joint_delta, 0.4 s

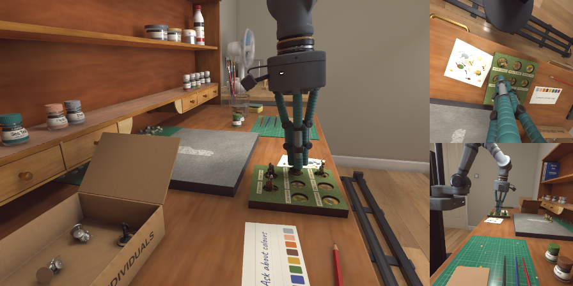R joints 11 -8 14 124 -10 57 96, 470 -19 51, -10 7 -99, -88 46 12, 10. Torso joints 604. Base. Camera 489 464 245, 28 -90 -32, -96 -29 -2

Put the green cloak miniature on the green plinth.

R536505597380505644394497 B500500500
